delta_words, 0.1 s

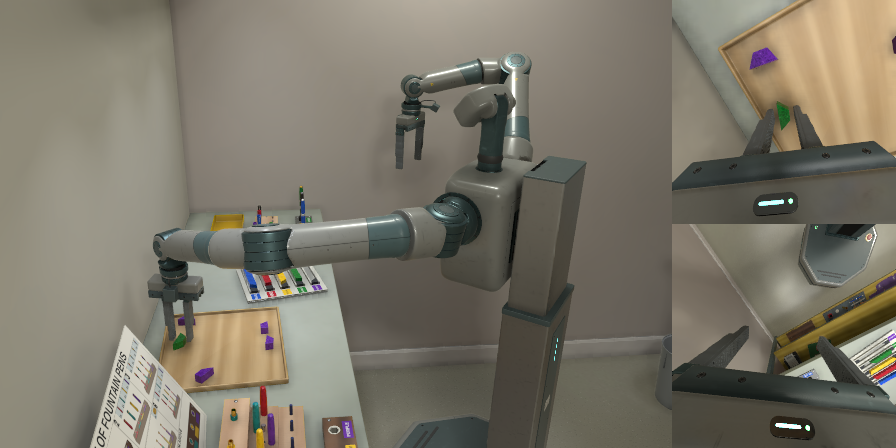R 258 582 2021, 0 100 0, -56 0 -83, 128. L -400 855 1328, 0 100 0, 99 0 -13, 36. Base. Camera 886, 0 38 93, 100 0 0

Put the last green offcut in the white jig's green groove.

R right 0 tipaway 0 L down 3 tipaway 0 B500500500
